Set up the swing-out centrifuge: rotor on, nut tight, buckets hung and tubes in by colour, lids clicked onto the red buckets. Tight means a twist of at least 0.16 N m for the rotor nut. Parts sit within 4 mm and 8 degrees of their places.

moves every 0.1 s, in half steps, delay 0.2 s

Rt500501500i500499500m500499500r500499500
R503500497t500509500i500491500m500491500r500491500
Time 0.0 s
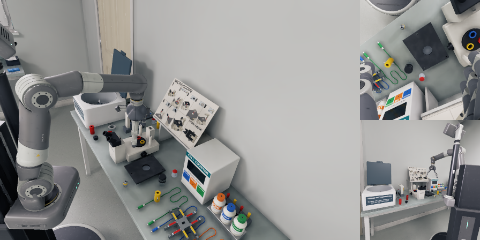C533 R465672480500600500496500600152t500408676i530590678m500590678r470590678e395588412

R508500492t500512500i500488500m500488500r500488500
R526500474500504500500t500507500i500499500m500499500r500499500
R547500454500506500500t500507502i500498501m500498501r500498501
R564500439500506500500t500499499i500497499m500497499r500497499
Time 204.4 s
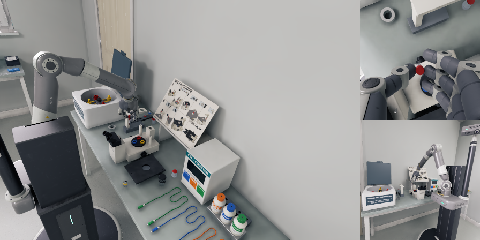C533 R434698562495593535598498520012t500481676i530514678m500516679r470515678e365591486

Rt500504499i500499500r500499500 B558500501
Rt500505499m500495498 B553500501
B547500501
B541500501
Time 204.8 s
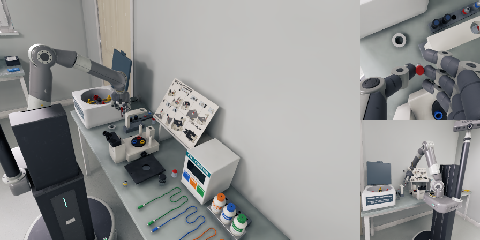C533 R418698582495593535598498521011t500482676i530513678m500516679r470515678e349591506

Rt500503499 B534500501
Rt500502499m500496498 B527500501
Rt500501499r500501500 B519500500
Ri500501500 B512500500
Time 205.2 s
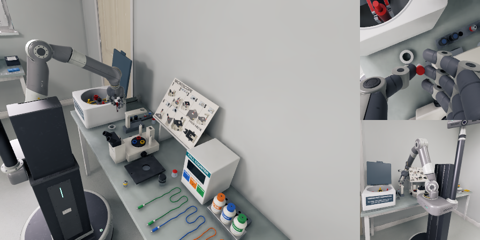C533 R409698593495593535598498521011t500482676i530513678m500517679r470515678e339591519

Rm500496499
Rt500503499m500496499
Rt500505499i500499500m500495499r500499500
Rt500506498i500498499m500494498r500498499
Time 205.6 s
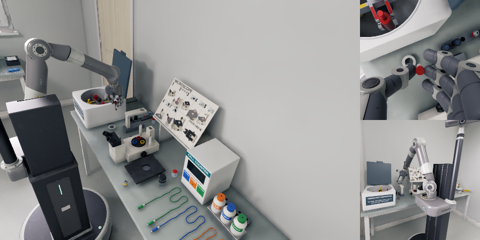C533 R408698595494593535598498521012t500481676i530514678m500516679r470515678e337591521

hold
Rt500504499i500499500
Rt500503499m500495498r500501500
Rt500502499i500501500
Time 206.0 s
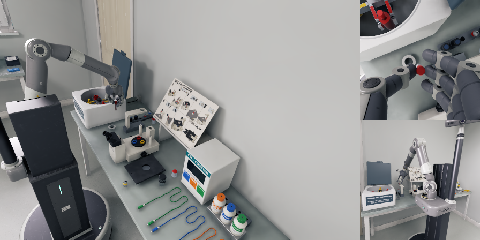C533 R408698595494593536598498521011t500483676i530512677m500517679r470514677e337591521

Ri500501500
Rt500501499
R498498501t500503499m500494498
R493488506t500505499i500499500r500499500
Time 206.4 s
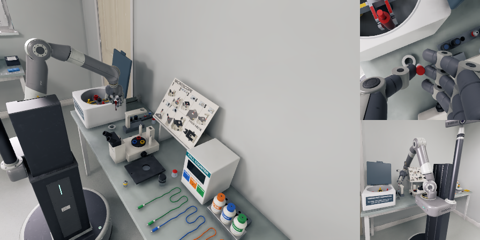C533 R408698595494593536598498521011t500482676i530513677m500517679r470515677e337591521

R483474515500498500500t500507498i500498500m500493498r500498500
R464456535500494500500
R445446555500492500500t500505499
R429460567500490500500t500503499i500501500m500494498r500501500
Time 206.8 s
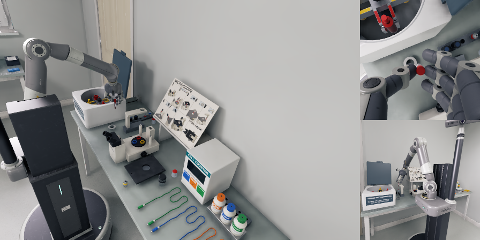C533 R404692599494593536597498523011t500483676i530511677m500517679r470513677e336590518

R423480573500488500500t500501499
R421494576500488500500t500501499
R421500576501488502500i500501500m500495498
R421500574501488502500t500501500r500501501
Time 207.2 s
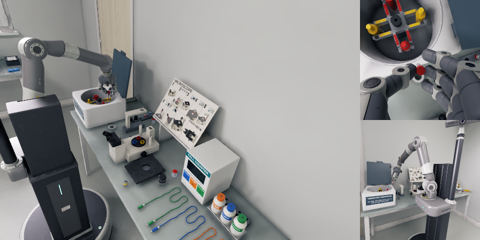C533 R386686616491593534595498532011t500482676i530512677m500517679r470514677e332591520

R423500573500488500500t500502499m500495498
R423500573500488500500t500503499
R423502573502490501500r500499499
R429508567502490501500
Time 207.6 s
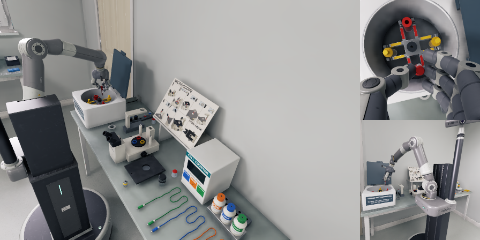C533 R370686630488594533592498539011t500482676i530513677m500516679r470515678e327594529

R441518556500492500500
R462540535500494500500
R482552517t500504499m500494498
R495542505t500505499i500499500
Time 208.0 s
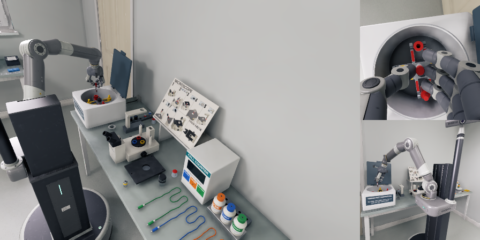C533 R357691643486594532589498545011t500482676i530513677m500516679r470514677e322599537

R500524500
R499512498
Rt500503499m500495498
Rt500502499i500501500
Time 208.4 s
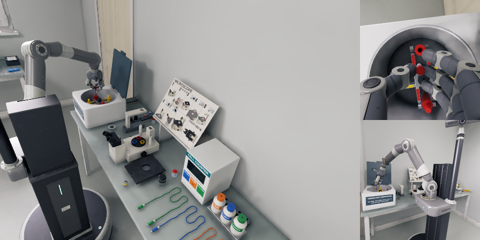C533 R357698643485594532589499545011t500482676i530512677m500516679r470514677e322600539

Rt500501499r500501500
Rm500496499r500501501
R499498504i500501501
R496498509t500503499m500495498e492506508
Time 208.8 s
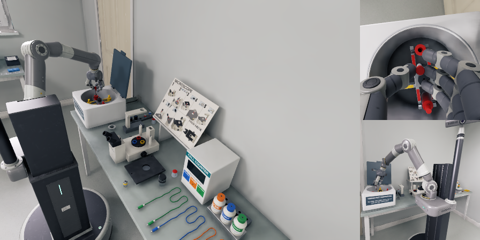C533 R357698643485593532589499545012t500482676i530513677m500516679r470514677e322600539

R489500522t500504499i500499500m500494498r500499500
R484502531
R485502535501500498500m500495499
R486504531t500503499i500501500
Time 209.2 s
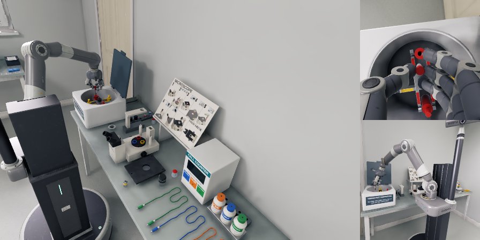C533 R354698648485594532589499545011t500482676i530513678m500516679r470515678e320602543

R489508522t500502500i500501500m500496499r500501500
R497516511
R499526502t500501499
R500532500
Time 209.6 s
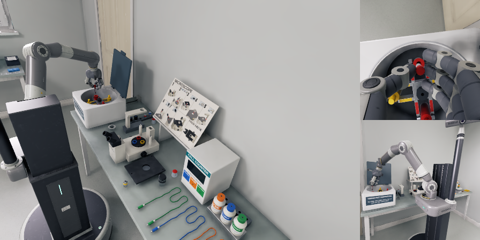C533 R353701653486594533589497545012t500482676i530513678m500517679r470515678e319605546

R500534500
R500536500
R499538498t500503499
R499538498t500505499i500499500m500495498r500499500
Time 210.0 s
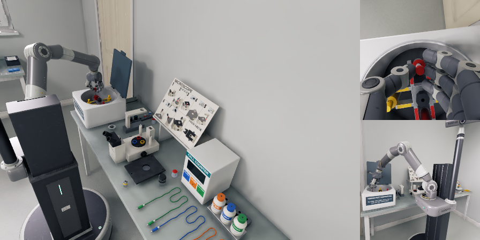C533 R352709653486594533589498545012t500481676i530513678m500516679r470515678e319607549

R499536498t500506499
R499532498m500494498
R498522499t500504499m500495498
R498510501t500502499
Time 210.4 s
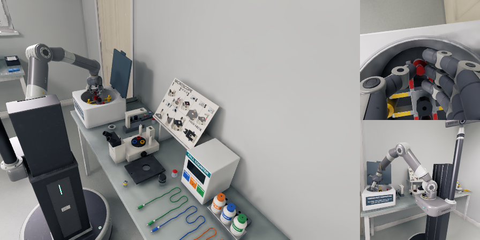C533 R352716653486593533589498545011t500483676i530512678m500517679r470514678e319609551

Ri500501500m500495498r500501500
Rt500501499
hold
Rm500496499
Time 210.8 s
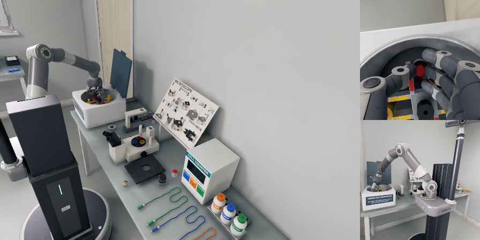C533 R352717653486593533589497545011t500482676i530513678m500517679r470515678e319609552

Rt500501500m500498499
R499500498m500499500
Rt500499500i500501500m500501500r500501500
Rt500498500i500502500m500502500r500502500
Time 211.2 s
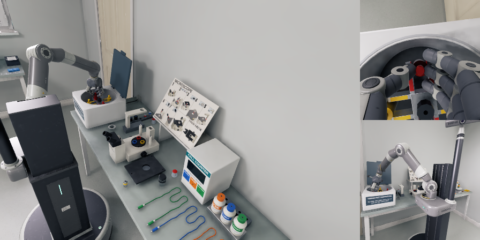C533 R352717652486593533589497545012t500481676i530513678m500517679r470515678e319609552

Rt500496500i500504500m500504500r500504500
Rt500495500i500506500m500505500r500505500
Rt500494499i500509500m500506499r500507500
hold
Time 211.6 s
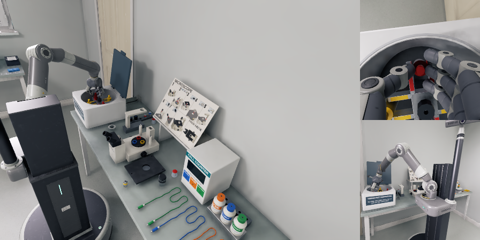C533 R352717652486593533589497545021t500477676i530518678m500521679r470520678e319609552

hold
Rt500499500m500501500
R502498499
R505490495500496500500
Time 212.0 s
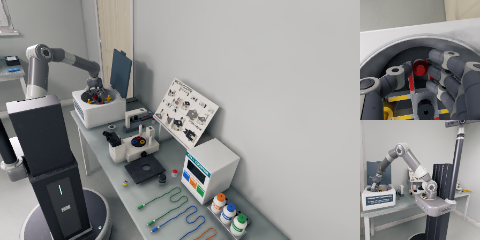C533 R352717652486593533589497545027t500474675i530524678m500524678r470524678e319609552

R512476482498492499500t500494500i500506500m500505500r500506500
R528452459495482497500t500491500i500509500m500508500r500509500
R545440440495470497500t500492500
R558448424493464496500
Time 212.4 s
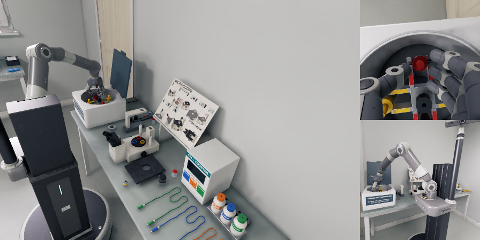C533 R355711648485594530586497552035t500470676i530528678m500528678r470528678e321606548

R559468415490460494500
R559486415490458494500
R563496412492458494500
R563500412492458494500
